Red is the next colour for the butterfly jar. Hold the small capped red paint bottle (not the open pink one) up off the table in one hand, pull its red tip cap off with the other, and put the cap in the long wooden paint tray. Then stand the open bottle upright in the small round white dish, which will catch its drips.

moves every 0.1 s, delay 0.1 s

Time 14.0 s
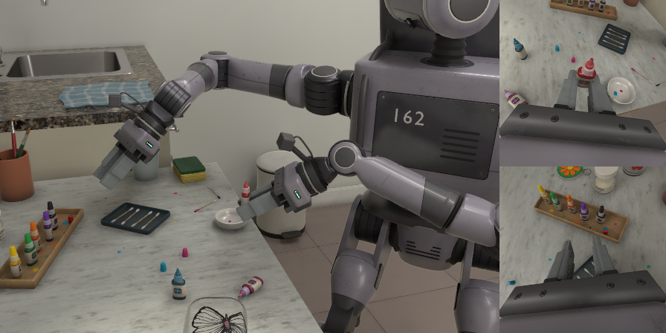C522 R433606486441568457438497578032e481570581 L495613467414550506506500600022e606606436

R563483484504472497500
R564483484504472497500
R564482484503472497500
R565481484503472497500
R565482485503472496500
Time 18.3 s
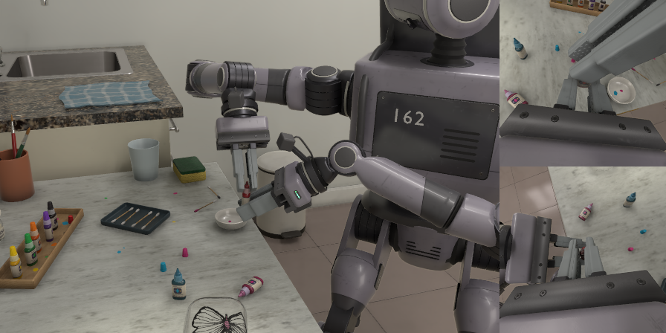C522 R500600464510579440401500484013e472573564 L495613467414550506506500600033e606606436

R500500500500500500504
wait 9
R493498501 L507500499
R486496503 L515500499
R483497513500498500500 L524500499
R483501526499497500500 L529500499
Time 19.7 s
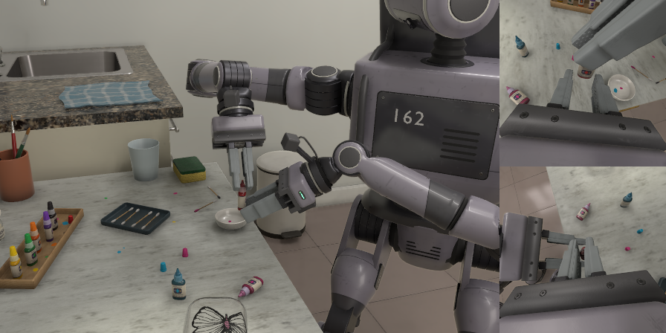C522 R496599465510579440401500483012e474572568 L500613466414550506506500600033e610607433

R485507540499496500500e527491551 L532500498
R488514549500495500500e536492555 L530500498
R491518549500495500500e539496550 L524500499
R494520545501496500500 L516500500
R496519538501496500500 L508500500
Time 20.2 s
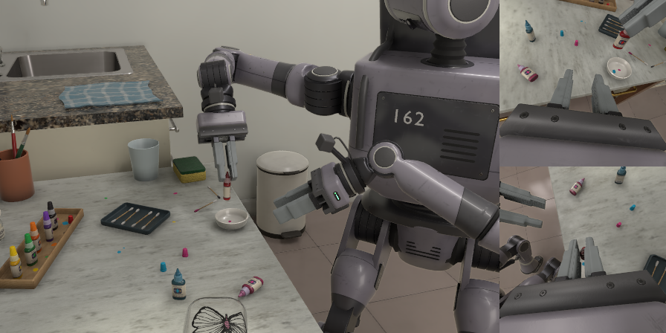C522 R490605487514578440403500476012e492569593 L514613465414550505506500600033e620611428

R499516530
R499512521500498500500
R500508514
R500504507
hold
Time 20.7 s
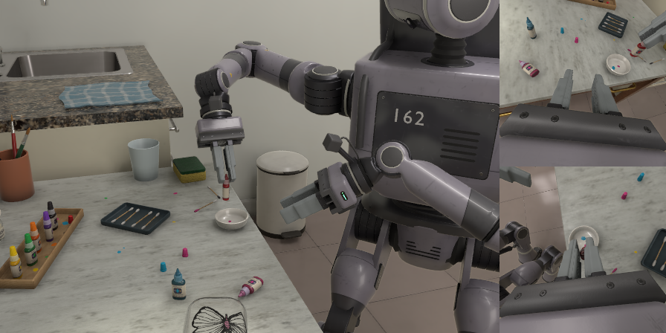C522 R489612499517579440404500473012e502568601 L515613465414550506506500600033e620611428

hold
R502503492
R504507485
R506513481
R506518483
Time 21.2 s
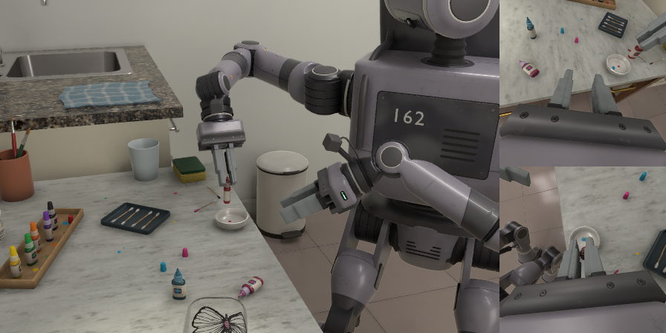C522 R490614495517579441404500473012e497568597 L515613465414550505506500600033e620611428

R504518489
R501514496
R500510499500500500500
R500508500
hold
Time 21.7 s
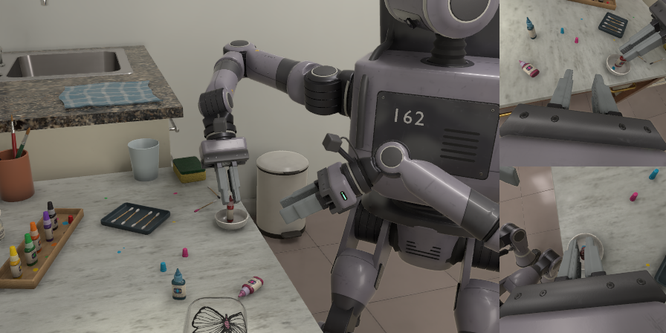C522 R491622491517579441404500473012e493567594 L515613465414550505506500600033e620611428

hold
R500501500501500500518
hold
hold
hold
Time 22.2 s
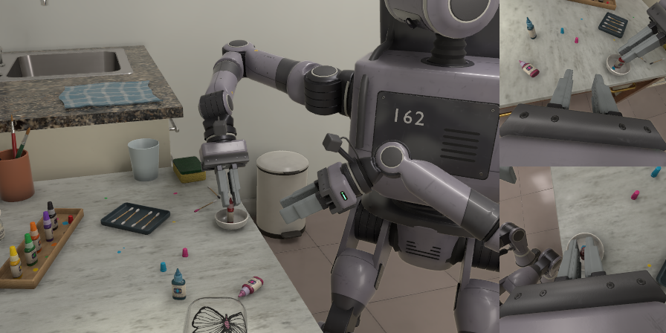C522 R491622491517579441404500473014e493567594 L515613465414550505506500600033e620611428

hold
hold
R500498501
R499491502
R499483503
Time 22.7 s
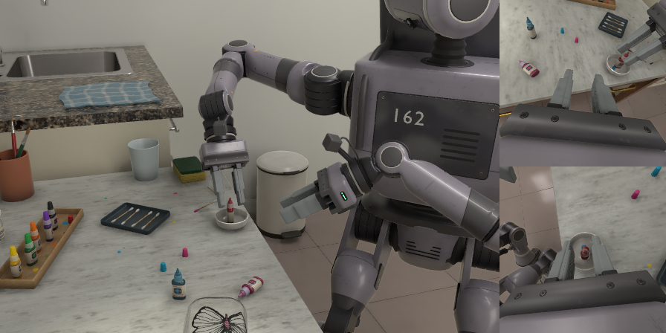C522 R491621492517579441404500473030e494567595 L515613465414550505506500600033e620611428

R498474507e509504508
R497468511e512506511
R496466514499500500500
R496468514
R497475511
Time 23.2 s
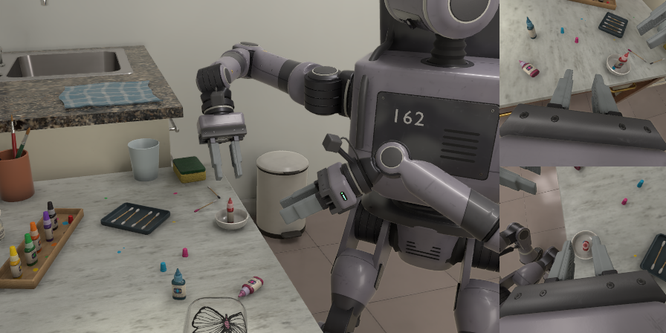C522 R490605497516579441404499473030e500569600 L515613465414550505506500600033e620611428

R497483508
R498492504
hold
hold
hold
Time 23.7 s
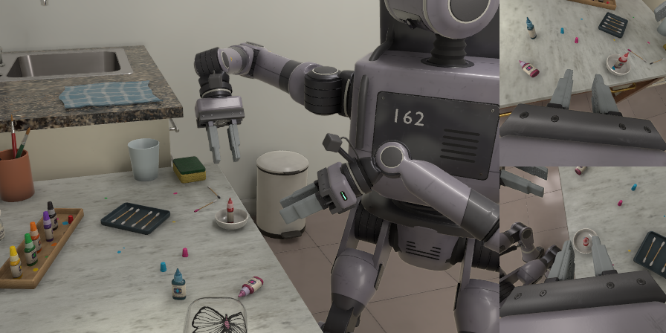C522 R489601500517579441404500473030e501569601 L515613465414550506506500600033e620611428

hold
hold
hold
hold
hold
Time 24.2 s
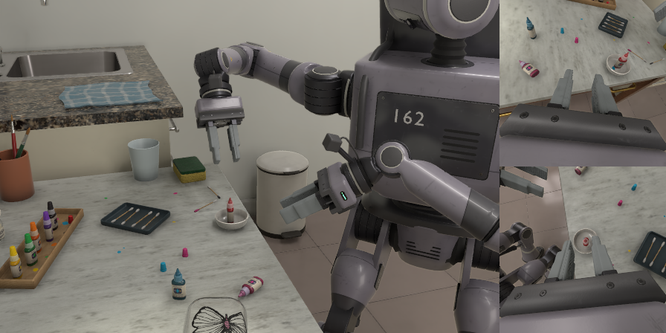C522 R489601500517579441404500473030e501569600 L515613465414550506506500600033e620611428

done
